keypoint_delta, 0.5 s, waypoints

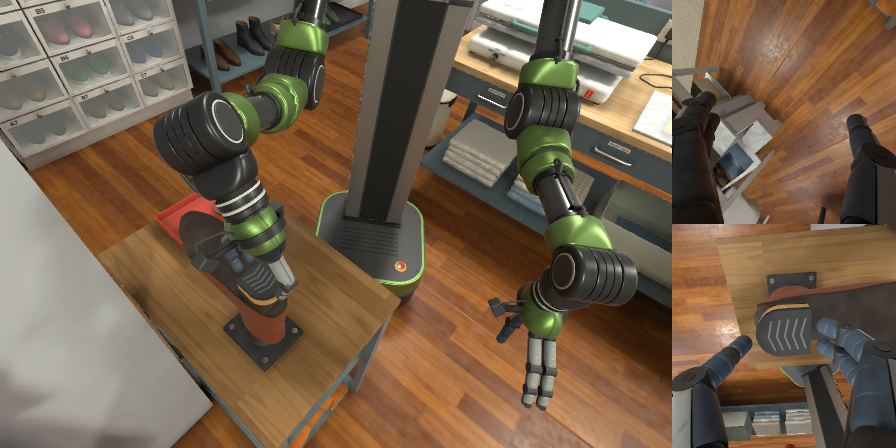R -79 482 284, -1 100 1, -77 -2 64, 66, tips 0 -42 146, 12 41 147, -12 41 147. L 365 621 206, -6 88 -47, 11 48 87, 126, tips 0 75 145, 12 -74 147, -12 -74 147. Base. Camera 743, 6 77 63, 100 -7 0

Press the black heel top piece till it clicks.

R498494501495500504510501493t500508500i500492500m500492500 L500500500 B500500500
